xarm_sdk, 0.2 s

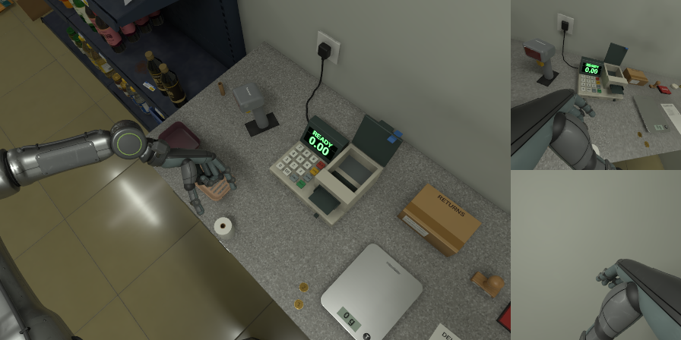R 692 36 718, 56 82 14, 83 -56 -4, 114, tips 18 -13 147, 25 124 148, 5 125 149, -15 125 145, -33 123 122. L 468 448 183, -20 -76 -62, -92 -6 38, 65, tips 18 2 148, 18 -110 149, 7 -52 89, -12 -48 79, -25 -47 71. Camera 396 116 960, 22 36 -91, 72 -68 -10
right.set_servo_cartesian([692.5, 36.3, 718.2, -16.8, -81.6, -107.6])
right.set_gripper_position(850)
right.move_thumb(17.8, -12.6, 147.0)
right.move_index(25.1, 124.1, 148.4)
right.move_middle(4.7, 124.6, 149.1)
right.move_ring(-14.9, 125.1, 144.7)
right.move_little(-33.4, 123.0, 122.4)
left.set_servo_cartesian([467.8, 448.3, 183.4, 148.7, -43.7, -63.2])
left.set_gripper_position(482)
left.move_thumb(18.2, 1.6, 148.3)
left.move_index(18.2, -109.9, 149.4)
left.move_middle(7.2, -51.9, 89.0)
left.move_ring(-11.9, -48.2, 78.6)
left.move_little(-25.0, -46.5, 71.0)

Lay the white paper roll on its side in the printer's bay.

right.set_servo_cartesian([692.7, 36.6, 718.1, -16.7, -81.6, -107.7])
left.set_servo_cartesian([457.7, 447.0, 174.9, 160.5, -42.8, -81.4])
left.set_gripper_position(446)
left.move_thumb(18.2, -2.4, 148.3)
left.move_index(18.2, -105.9, 149.4)
left.move_middle(7.2, -51.8, 89.0)
left.move_ring(-12.0, -48.3, 78.6)
left.move_little(-25.3, -46.4, 70.9)
